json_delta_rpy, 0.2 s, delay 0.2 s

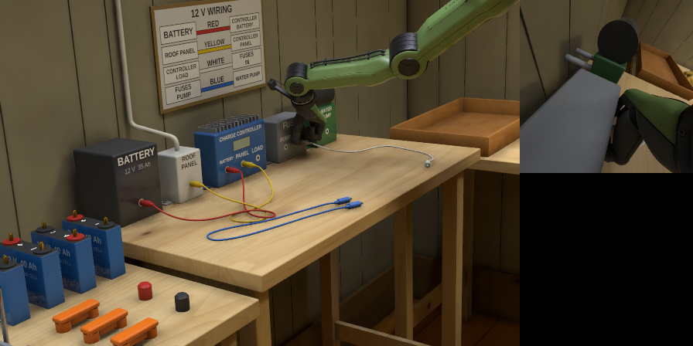R 460 -600 29, 23 -8 -97, -81 -57 -14, 11, tips 16 28 106, 17 66 108, 7 44 67, -10 40 61. Base. Camera 1055 1363 530, -22 -94 -27, -97 25 -6

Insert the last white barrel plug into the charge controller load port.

{"arm": {"position": {"x": -6.0, "y": 3.8, "z": 13.1}, "rotation": {"roll": -1.0, "pitch": 1.4, "yaw": 0.0}, "grip": 0.13, "thumb": {"thumb_x": 0.2, "thumb_y": -1.2, "thumb_z": 1.0}, "middle": {"middle_x": 0.0, "middle_y": -0.4, "middle_z": 1.2}}}
